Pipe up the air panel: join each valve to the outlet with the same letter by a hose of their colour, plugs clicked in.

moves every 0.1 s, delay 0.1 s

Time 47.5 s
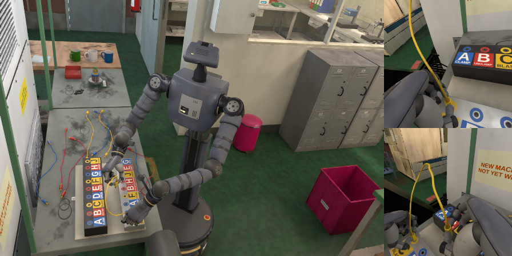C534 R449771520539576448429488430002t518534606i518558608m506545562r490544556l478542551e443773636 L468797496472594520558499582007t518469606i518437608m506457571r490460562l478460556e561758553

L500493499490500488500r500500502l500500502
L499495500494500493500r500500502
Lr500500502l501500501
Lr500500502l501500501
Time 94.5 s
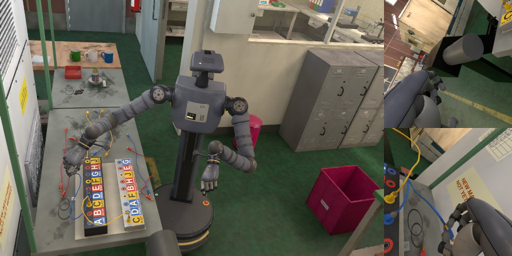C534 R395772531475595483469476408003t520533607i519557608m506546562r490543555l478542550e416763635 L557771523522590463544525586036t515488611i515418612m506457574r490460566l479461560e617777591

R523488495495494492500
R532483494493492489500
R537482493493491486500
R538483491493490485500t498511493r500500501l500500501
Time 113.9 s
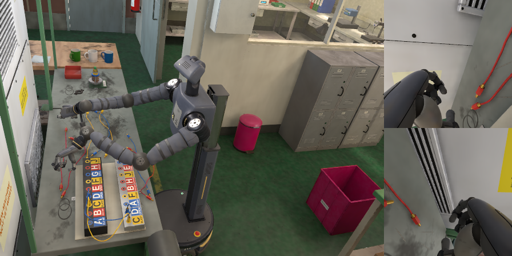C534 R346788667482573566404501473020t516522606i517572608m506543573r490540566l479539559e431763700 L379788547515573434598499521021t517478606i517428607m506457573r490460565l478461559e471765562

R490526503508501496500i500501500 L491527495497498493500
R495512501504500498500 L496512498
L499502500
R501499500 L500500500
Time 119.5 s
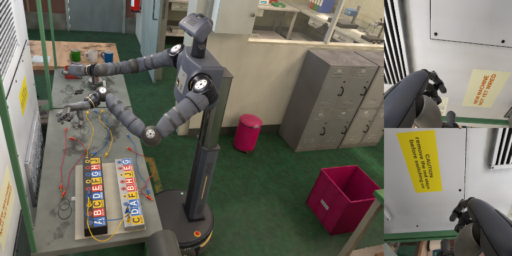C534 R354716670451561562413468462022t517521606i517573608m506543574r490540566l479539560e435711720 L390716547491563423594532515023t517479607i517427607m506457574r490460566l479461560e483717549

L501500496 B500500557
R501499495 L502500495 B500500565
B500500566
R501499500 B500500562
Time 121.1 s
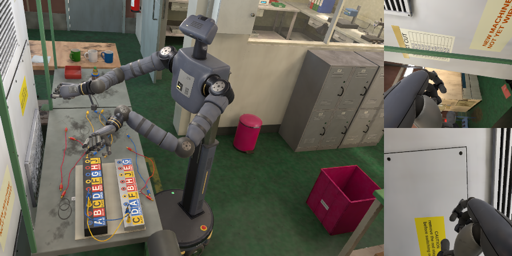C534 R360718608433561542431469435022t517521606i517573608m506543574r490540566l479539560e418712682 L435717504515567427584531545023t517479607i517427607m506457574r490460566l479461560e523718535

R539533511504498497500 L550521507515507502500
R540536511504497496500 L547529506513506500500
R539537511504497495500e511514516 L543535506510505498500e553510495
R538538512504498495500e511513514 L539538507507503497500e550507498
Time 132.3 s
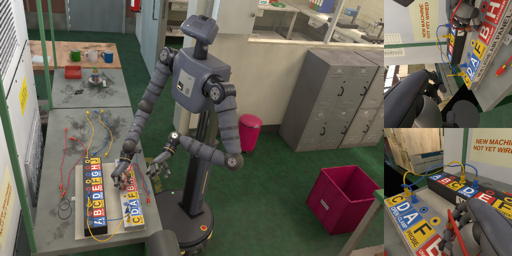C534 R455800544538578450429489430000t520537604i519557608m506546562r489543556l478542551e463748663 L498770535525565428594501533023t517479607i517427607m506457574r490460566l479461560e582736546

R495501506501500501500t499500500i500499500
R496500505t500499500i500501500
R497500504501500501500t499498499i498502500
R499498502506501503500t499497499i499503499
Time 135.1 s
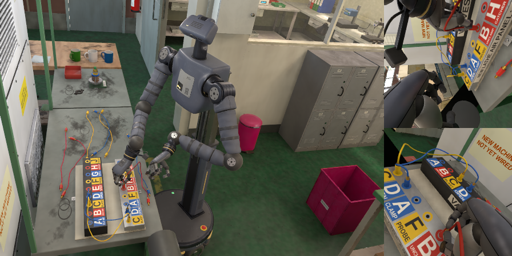C534 R453795546512598487429500430000t518536607i519555608m506544572r490540564l479540558e462744651 L497770535525565428594500533023t517479607i517427607m506457574r490460566l479461560e582736546

Ri506477481m500500497r500500497
Rm500500497r500500497l501500498
Rt504525482i506476481m500500497r500500497l500500498
R500502500m500500497l500500498e496498500
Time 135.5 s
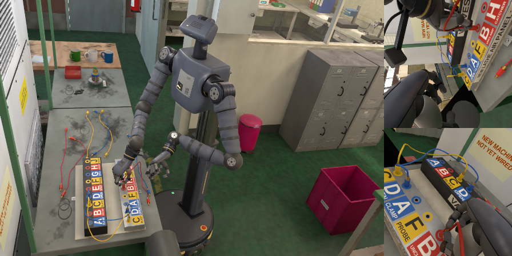C534 R453795546512598487429500430000t518536607i519555609m506544568r490540561l479540555e462744651 L497770536525564428594500533023t517479607i517427607m506457574r490460566l479461560e582736546

R500505501i506476480m500500497r500501497l500500498e493497499
R499509502501500500500e494497499
R499514503502501499500t504526481m500500497r500501498l500501498e495497499
R499517504503501499500e495498499
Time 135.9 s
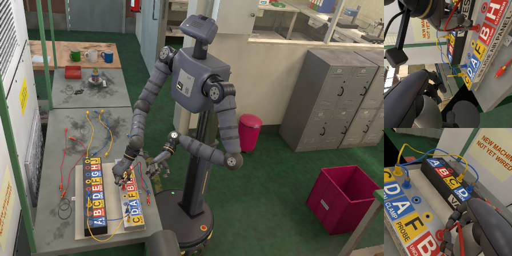C534 R453795546512598487429499430000t518536607i519555609m506544565r490541558l478540553e459742651 L498769536525564428594501533023t517479607i517427607m506457574r490460566l479461560e582736546

R499518505m500501498r500501498l500501498e497499500
hold
hold
hold
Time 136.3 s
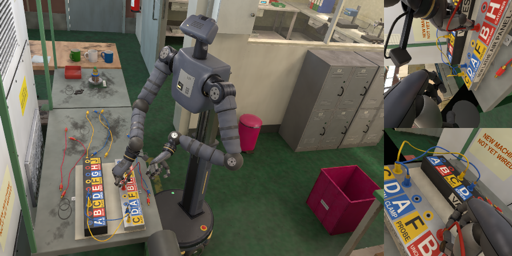C534 R453796546512599488429500430000t518536606i519555608m506545563r490542556l478541551e457741650 L498770536525564428594501533023t517479607i517427607m506457574r490460566l479461560e582736546

hold
hold
hold
R500507503501500500500t503525483i506476482r500501500 L492519499500502498500
R501501501500500500500t501518490i503484489m500500502r500500501l500500501 L485539499501504496500e490506504
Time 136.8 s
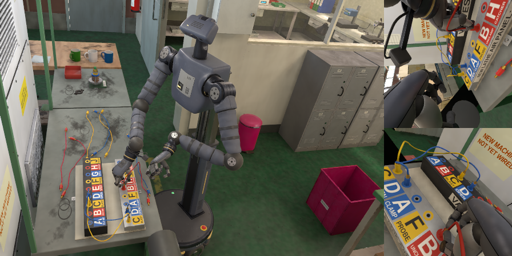C534 R453796546512598488429500430000t518536607i519555608m506545563r490542556l478541551e457741650 L497770536525564428594500533023t517479607i517427607m506457574r490460566l479461560e581737546

R501500501t498499502i499505500m500499507r500499504l501499503 L483548500501505495500e486508505
R500500501t497480504i497524503m500500508r500498508l501498507 L483549501501506495500
R500499501t495476504i496528503m500499504l500499505 L485546501501506495500
R499495502t498481502i497520502m500500505 L487539501501505496500
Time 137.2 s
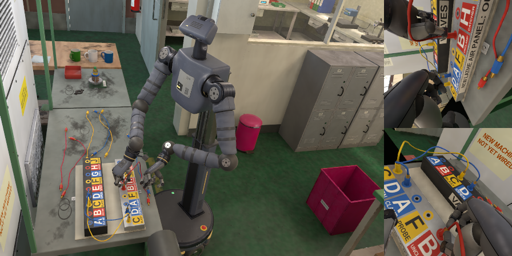C534 R453796547512599488429500430016t516525611i517569611m506544570r490540562l479540556e457741650 L490792535524563427596492525023t517479607i517427607m506457574r490460566l479461560e574741549

R494484507t500492500i499507500r500500502l500500502 L492523501501503498500
R489473513500501501500i500501500r500500502
R486466520500503503500 L500500500
R483465528501505505500i500499500l501500501
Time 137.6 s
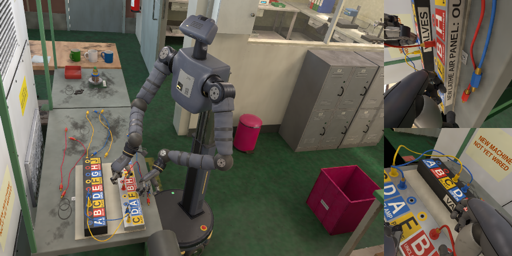C534 R449788550511599488428499431035t515513611i515582612m506544574r490540565l478540559e453741656 L487800535524563426597489522023t517479607i517427607m506457574r490460566l479461560e572743551

R480473536503507506500e485499525
R477482541505509507500l500499501e486499527
R475489544507509505500e488498526
R475493545509508503500e488497525
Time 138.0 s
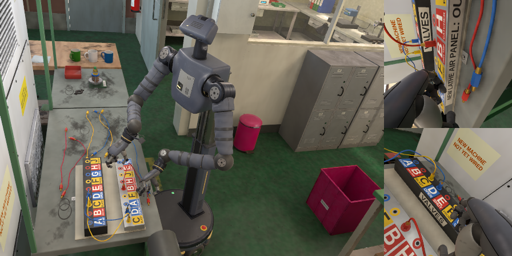C534 R440777564501599490422495438035t515512611i515581612m506544574r490540566l479539559e448741664 L487800535524564426597489522023t517479607i517427607m506457574r490460566l479461560e572742551

R475495546511506501500e486494524
R475495546512503500500
R475494545512500500500
R476494545511497501500
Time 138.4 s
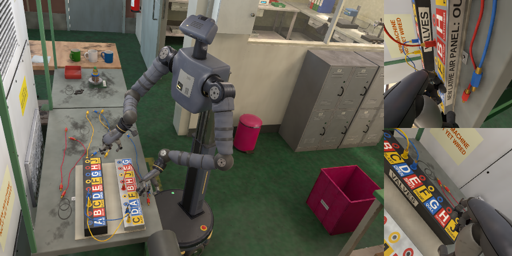C534 R427774586498600507417502445035t515512611i515581612m506544574r490540566l478539560e440738678 L487800535523564426597489522023t517479607i517427607m506457574r490460566l479461560e572742551

R476494545509494504500
R477495544507493507500e486484540
R481496536504494507500 L500500501
R486497526503495505500
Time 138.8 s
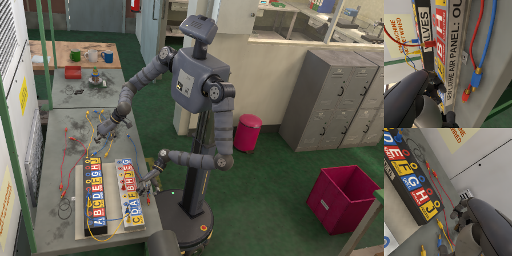C534 R415771606488598518421502438035t515512611i515581612m506544574r490540566l478539560e433732694 L487800535524564426597489522023t517479607i517427607m506457574r490460566l479461560e572742551

R493498513502497503500
hold
hold
hold
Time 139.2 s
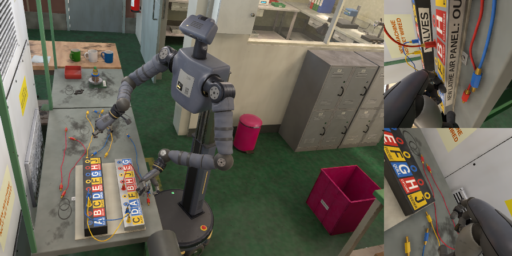C534 R412771611484597519424500435035t515512611i515581612m506544574r490540566l478539560e433730698 L487800535524564426597489522023t517479607i517427607m506457574r490460566l479461560e572742551

L500511500t500496500i500504500
L500522500t500495500i500505500
L501522500i500505500
L502524501501501499500i500503502
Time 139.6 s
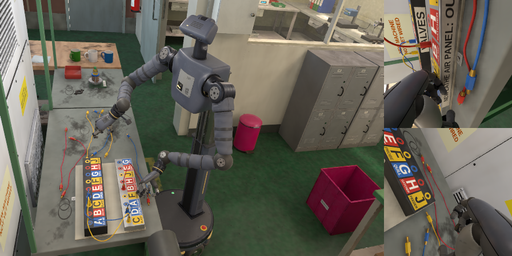C534 R412771611484597519424500435035t515512611i515581612m506544574r490540566l478539560e433730698 L486803535523563426597491522017t517476607i517433606m506457574r490460566l479461560e572743552

L500525499t500499500i500503502
L500526498t500498500i500503502
L499524497t501496500i501504501
R494503497 L499523497t501495500i501505500
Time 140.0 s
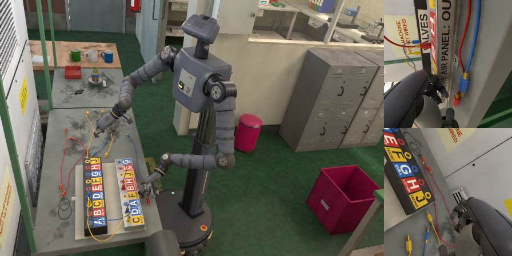C534 R414770611483597519424499435035t515512611i515581612m506544574r490540566l478539560e433730698 L487806536517565426598498520011t517474607i518439608m506457574r490460566l479461560e573743553

Lt500495500i500504501
L499515497500498494500t500496500i500501504
R498501496 L502515498500498501500t500496499i499500504
R498501496500500500500 L504515498498497507500t500496499e503502505
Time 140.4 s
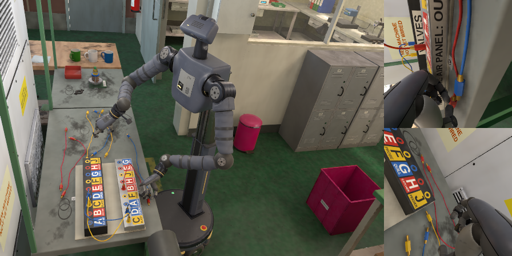C534 R413770611484597519424500436035t515512611i515581612m506544574r490540566l478539560e433730698 L486808536518565426598495519000t517468607i520450604m506457574r490460566l479461560e572744553

L507514499498498511500t500495500
L509513499498499511500t501495498i500499503m500500499
L508511499499499506500t502486492i501508498m500500497r500500498l500500498
L506508499499499501500t504479485i503516491r500500497l501500497
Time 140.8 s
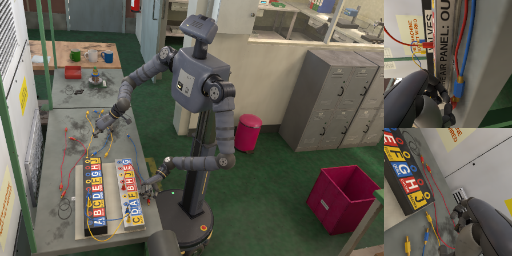C534 R412771611484597519424500436035t515512611i515581612m506544574r490540566l478539560e433730698 L487808536507564424597514521000t517464606i520450604m506457574r490460566l479461560e576744554

L504507499t504479485i503517490m500500497r500500497
Lt504479486i504518488m500500497r500500497l501499497
L503508498m500500497r500500497
Lt504480487i504519487m500500497r500500497l500500498
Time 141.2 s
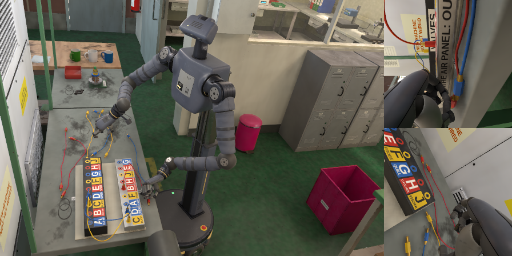C534 R412771611484597519424500436035t515512611i515581612m506544574r490540566l478539560e433730698 L487807536507564423597515521000t517460604i520451605m506457569r490460562l479460556e577744555

Lm500500497r500500497l500500498
Lt504480486m500500497l500500498
L499501498500500500500t504479486m500500497r500499498l500499498
Li504518486m500500497r500499498l500499498
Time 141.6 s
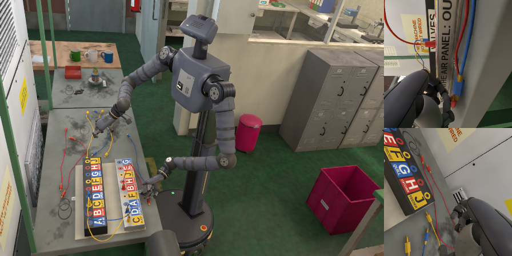C534 R412771611484597519424500436035t515512611i515581612m506544574r490540566l478539560e433730698 L487807536507564423597515521000t517460604i520451605m506456566r490460558l479460553e577744555

L500502498t504479485m500499498
Li505517485r500499499l500499499
Lt504480484i505516485m500499499l500499499
Lt504481485i505515486m500499499r499499499
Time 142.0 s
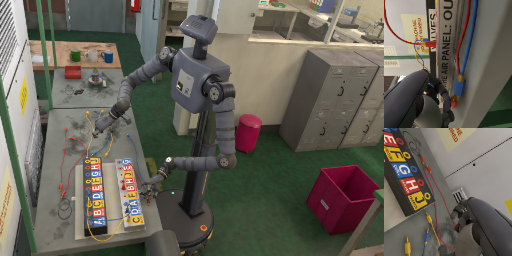C534 R412771610484597519424500436035t515512611i515581612m506544574r490540566l478539560e433730698 L487807536507564423597515521000t517460605i520451606m506456563r490459557l478459551e577744555

L500500500t503486489i504511490m500499497r499499498l500499498
Lt502490492i503507493r500499498
Lt501495496i502503497m500499497r500499498l500499498
Lt501500499i501499500m500499498r500499498l500499498
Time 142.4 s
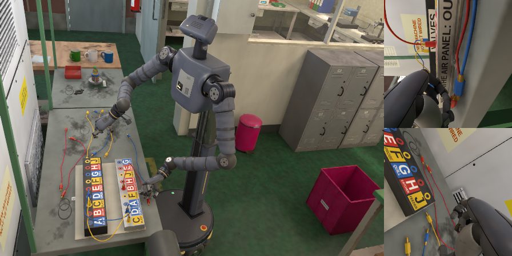C534 R412771610484597519424500436035t515512611i515581612m506544574r490540566l478539560e433730698 L487807536507564423597515521000t517460604i520451605m506454561r490458555l478457550e577744555

Lt500505501i500496503m500499500r500499499l500500499
L500501500i498495503m500501504r500500502l501501502
Li499497502m500502506r500501504l501502504
Lt500500501i499499501m500502506r500501505l501502505
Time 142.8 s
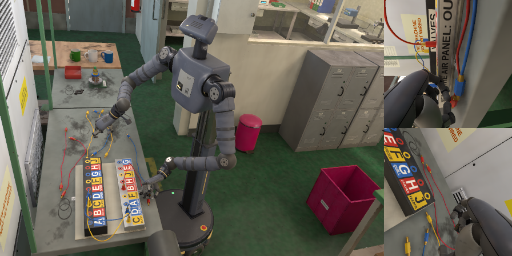C534 R412771610484597519424500436035t515512611i515581612m506544574r490540566l478539560e433730698 L487807536507564423597515521000t517463604i521448606m506454560r490457554l478457549e577744555

Li500500501
Lt500505502i499494502m500501504r500501504l501501504
Lt500513502i499483502m500500506r500501505l500501504
Lt499514500i498480501m500500506r500500504
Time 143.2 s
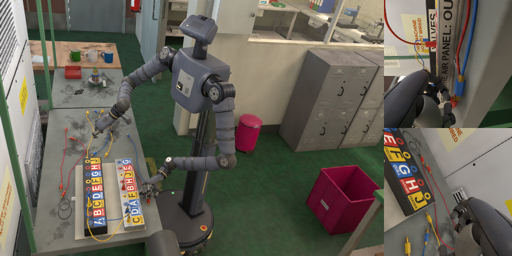C534 R412771610484597519424500436035t515512611i515581612m506544574r490540566l478539560e433730698 L487807536507564423597515521000t517465606i520446607m506456567r490458560l478460554e577744555

Lt500512500i498486499m500500505r500500503l500500503
Lt500506500i498491499r500500502
Lt500502500i498494499
Li498495500r500501501l500501501
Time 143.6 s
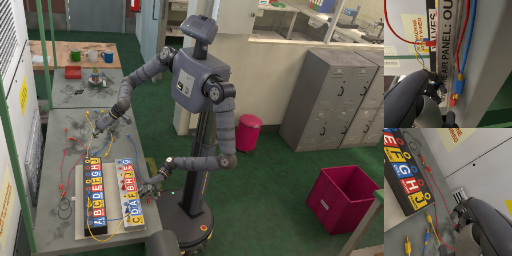C534 R412771610484597519424500435035t515512611i515581612m506544574r490540566l478539560e433730698 L488807536507564423597515521023t516480606i517428607m506457574r490459564l478460558e577744555

Lr500501501
Lt500499500l501501501
L498498499
L498492499i498498500
L498487499i499498501
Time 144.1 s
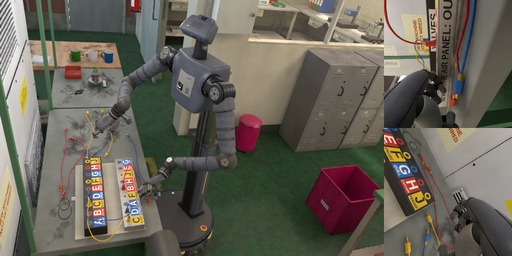C534 R412771610484597519424500436035t515512611i515581612m506544574r490540566l478539560e433730698 L488806536507564423597515521024t516479606i516425607m506457574r490460566l479461560e577743554

L499485500i499501500
L500484500i500502500
L501484500i500503500
L501487500
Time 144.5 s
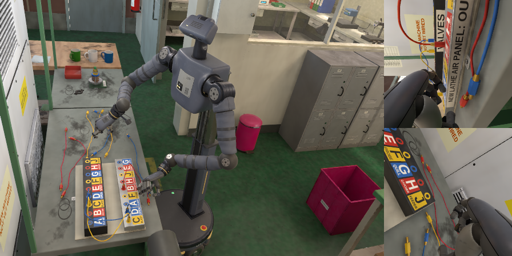C534 R412771610484597519424500436035t515512611i515581612m506544574r490540566l478539560e433730698 L487800536507564423597515521024t516479606i516425608m506457574r490460566l479461560e579742553

L500493500i500501500
hold
hold
hold
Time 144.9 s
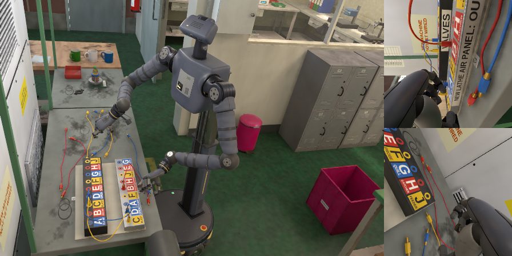C534 R412771610484597519424500436035t515512611i515581612m506544574r490540566l478539560e433730698 L487797536507564423597515521023t516479606i516427608m506457574r490460566l479461560e579742552

L501503500501500493500
L501506500503500486500
L500507499503500484500
L501507499502500484500
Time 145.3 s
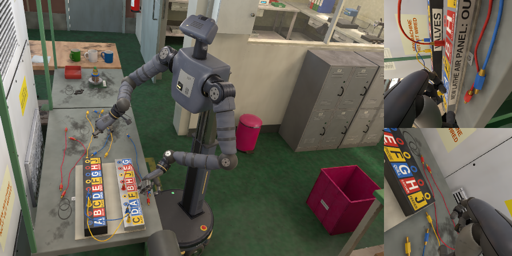C534 R412771610484597519424500436035t515512611i515581612m506544574r490540566l478539560e433730698 L488799536515565425598501521023t516479606i516427608m506457574r490460566l479461560e577742552

L501504500501500490500
L501501501501500497500
hold
hold
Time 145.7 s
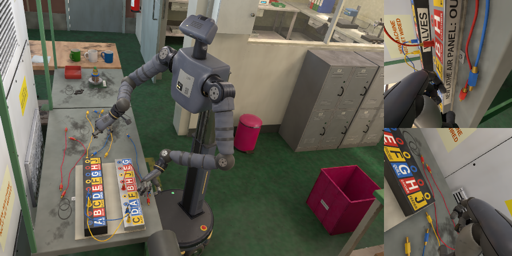C534 R412771610484597519424500436035t515512611i515581612m506544574r490540566l478539560e433730698 L488800536523564427597489521023t516479606i516427608m506457574r490460566l479461560e574742551

L498511499t501496500i501504500
L496521499500501500500t501495500i501505500e493503502
L496521499i501505500
L498521499500501499500i500504501
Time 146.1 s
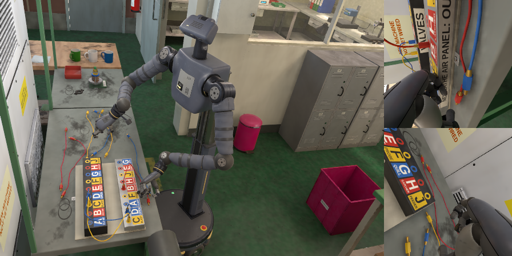C534 R412770611484597519424500435035t515512611i515581612m506544574r490540566l478539560e433730698 L487804535521564426598492521015t517475606i517434607m506457574r490460566l479461560e573743552

L500525499t500499500i500503501
L499526498t500498500i500503501
L499525497t500496500i500504501
Lt500495500i500504500
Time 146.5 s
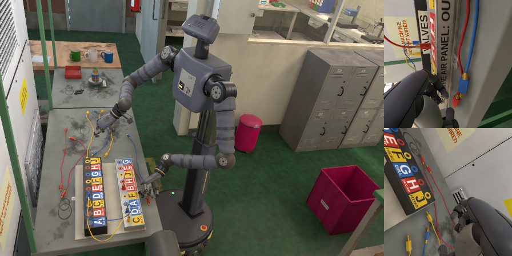C534 R413770611483597518424499435035t515512611i515581612m506544574r490540566l478539560e433730698 L488808537516566427598497519008t517472606i518441608m506457574r490460566l479461560e574743553

Lt500495500i500500501
L499504498499499496500t501496499i500499501
L500504497498499503500t502486493i502507495m500500498r500500498l500499498
L501504497498498510500t503479487i503515489m500500497r500500497l500500497
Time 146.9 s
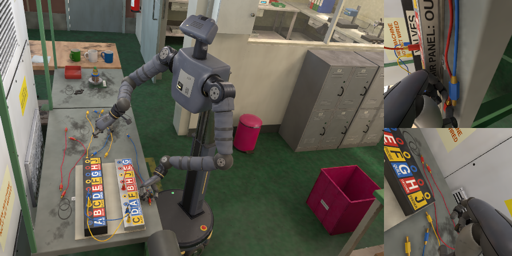C534 R412770611484597519424500436035t515512611i515581612m506544574r490540566l478539560e433730698 L487810536518565426598494519004t517470607i519445606m506457574r490460566l479461560e572744553

L502504499498499513500t503477485i503519487m500500497r500500497l501500497
L503504500498500513500m500500497r500500497l501500497
L503500499498500508500m500500497r500500497
L502497498i504520485m500500497r500500497l500500498
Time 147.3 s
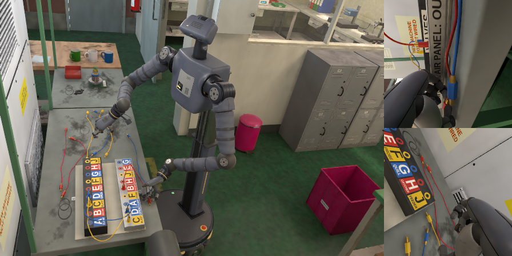C534 R412771611484597519424500436035t515512611i515581612m506544574r490540566l478539560e433730698 L488810536507564424597513519002t515467607i519443607m506456570r490460562l479461556e576744555

Li504521483m500500497r500500497l500500498
L500498500500500501500t504481487i504520485m500500497l500500498
Lt503485489i503516488m500500497r500499497l500499498
Lt502490492i502512491m500500497l500499498
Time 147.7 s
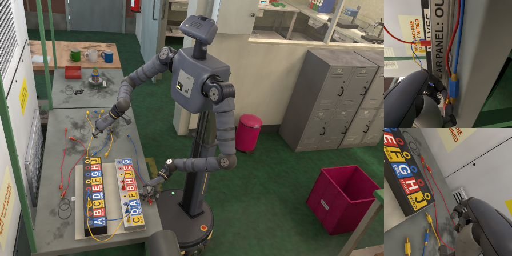C534 R412771610484597519424500436035t515512611i515581612m506544574r490540566l478539560e433730698 L488810535506564423597514519002t517467608i519444607m507456565r491460558l479460553e577744555

Lt502493494i502510493m500500497l500499498
Lt501493494m500499498r499499499l500499499
hold
L502489498503499500500
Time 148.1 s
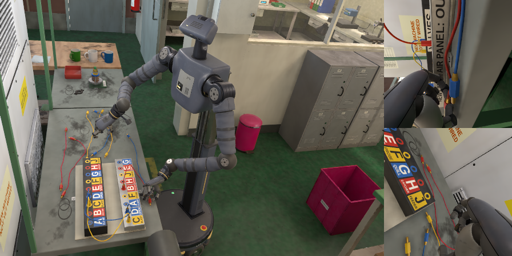C534 R412771610484597519424500436035t515512611i515581612m506544574r490540566l478539560e433730698 L488809535506564423597514519002t518467607i522444607m507456563r490459556l478459551e577744555

L505469496507497501500m500499500r500498499l500499500e512487484
L508454494511495501500e516481478
L509448491513493502500t501492495i499511493e515479478
L508449489513491502500t502489493i500513491e512480480
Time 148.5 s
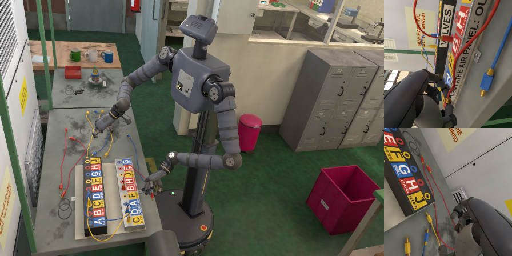C534 R412771610484597519424500436035t515512611i515581612m506544574r490540566l478539560e433730698 L491795534509573432596513526003t518467607i522444607m507455562r490457555l478458551e582739550

L505453488514490503500t502487492i500515490e506483482
L500460489514489503500t502485490i501517487e501487485
L495467490514489504500t502482488i504519486
L489477491515490505500i504518487
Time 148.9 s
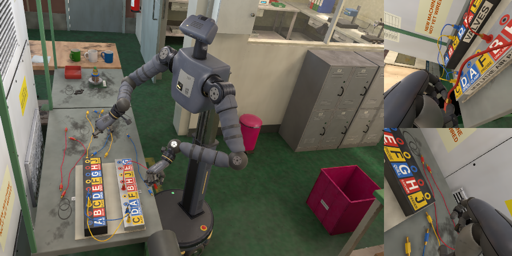C534 R412771610484597519424500436035t515512611i515581612m506544574r490540566l478539560e433730698 L492776530513586450589511543003t520467607i519444607m507455562r490457555l478458551e586731542

L484486491515491506500t500486491i504515490m500500499l500500499
L480492492514491507500t499491494i502511493r500499499l500499499
L475496493514492508500t498493495i502510494l500500499
L472499493514492508500
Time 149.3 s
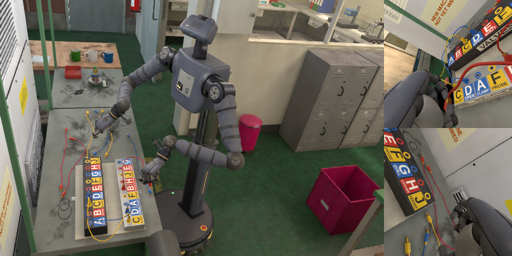C534 R412771610484597519424500436035t515512611i515581612m506544574r490540566l478539560e433730698 L485771526509596472581510558003t519467607i521444607m507455562r490456555l478458550e581731540

L470499493514492509500i500510493m500500501r500500501l501500501
L468499493514492510500
L467500493513492510500
L466501492513492511500t500492495i503511493
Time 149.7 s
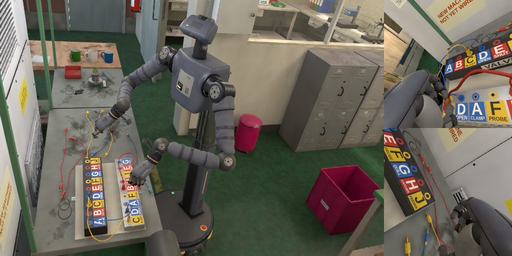C534 R412771610484597519424500436035t515512611i515581612m506544574r490540566l478539560e433730698 L471771523496600493572508569003t518467607i519443607m507455562r490456556l478458551e572735541

L465501491513492511500t500489493i503514491
L464501490512492511500t501487492i504516489e476506505
L463502489511492512500t501484490i504517487e476505506
L464503487510491512500t501482488i505519485e476505509
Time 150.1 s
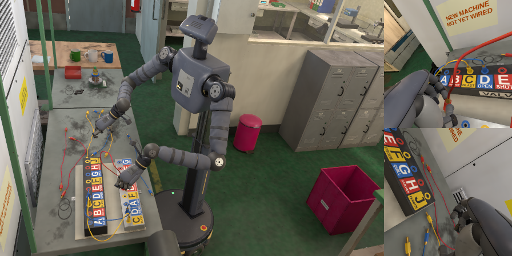C534 R412771610484597519424500436035t515512611i515581612m506544574r490540566l478539560e433730698 L455771519479597510562506578003t519467607i519444607m507455562r490456556l478458551e561738543

L465503486510490513500t501480486i505521483
L466504483510489513500t501480487
L467507480509489512500
L468511477508489512500
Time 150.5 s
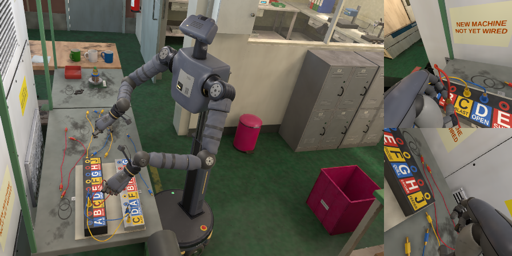C534 R412771610484597519424500436035t515512611i515581612m506544574r490540566l478539560e433730698 L439773512458589519548504587003t519467607i519444607m507455562r490456556l478458551e550740547

L470518474507488513500
L473526473506487512500
L477531474504488510500
L485526482502492507500
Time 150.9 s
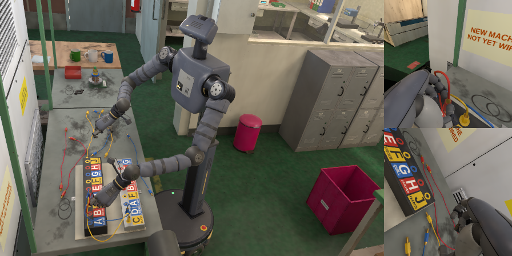C534 R412771610484597519424500436035t515512611i515581612m506544574r490540566l478539560e433730698 L425781500439577519532502595003t519467607i519444607m507455563r490456556l478458551e536739551

L494513492501496503500t502475483i505523485
hold
Lt501478485i504520487
Lt501481488i504517489m500500498r499500498l500500499
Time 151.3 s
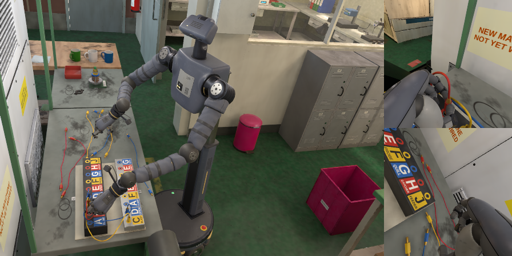C534 R412771610484597519424500436035t515512611i515581612m506544574r490540566l478539560e433730698 L423786496435574517526501596003t519467608i519444608m507455563r490456556l478458551e529737552

Lt500485491i503514492
L500501500499500500500t500486492i503513493m500500499r500500499
L499505499497500500500m500500501
L499509499496500500500
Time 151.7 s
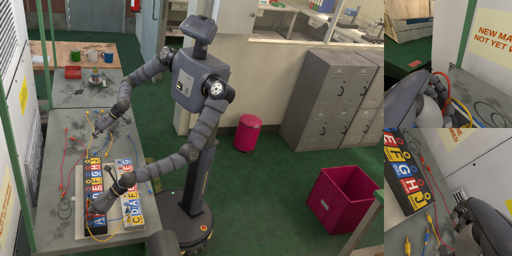C534 R412771610484597519424500436035t515512611i515581612m506544574r490540566l478539560e433730698 L423787496435574516526503596003t518468608i518444609m507455561r490456555l478458550e529737553

L500509500497500501500
L500508500
L500507500
L501508500
